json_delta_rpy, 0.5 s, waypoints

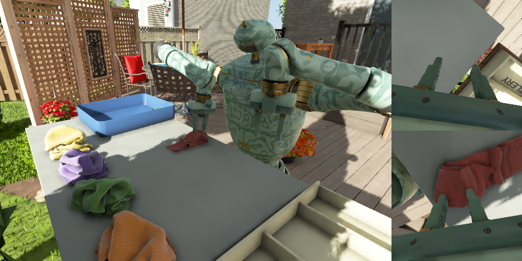R 392 -79 855, 10 -2 -100, 98 -20 10, 34. L 444 288 972, 0 0 -100, -35 94 0, 50. Base. Camera 975 620 1232, -58 -72 -39, -78 62 1

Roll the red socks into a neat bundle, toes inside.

{"right": {"position": {"x": 26.8, "y": -3.1, "z": 42.0}, "rotation": {"roll": 1.2, "pitch": 5.6, "yaw": 1.0}, "grip": 0.33}, "left": {"position": {"x": 0.1, "y": 0.0, "z": 0.1}}, "base": {"forward": 0.0, "left": -0.5, "turn_left": 0.0}}
